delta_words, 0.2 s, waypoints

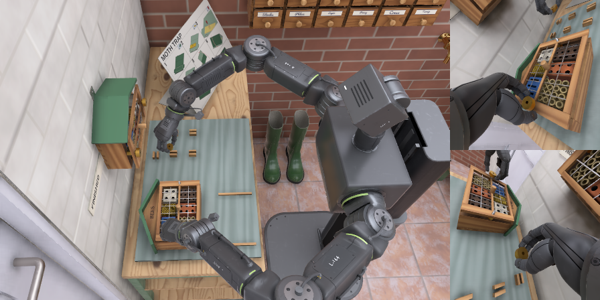R -185 1005 701, -3 100 -3, -62 -4 -78, 19, tips 12 23 104, 20 55 105, 5 55 105, -9 35 47, -18 35 42. L -139 1031 392, -3 100 1, 84 4 -55, 32, tips 13 -17 105, 20 -61 106, 6 -62 105, -9 -34 55, -18 -33 50. Base. Camera 1953, 1 83 56, 100 -1 0

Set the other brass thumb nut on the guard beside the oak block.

R right 11 near 32 ccw 12 close 15t500508498i499496499m500496498r500500500l500500500 L left 1 ccw 13t500500500i500500500m500500500r500500500l500500500 B500500500
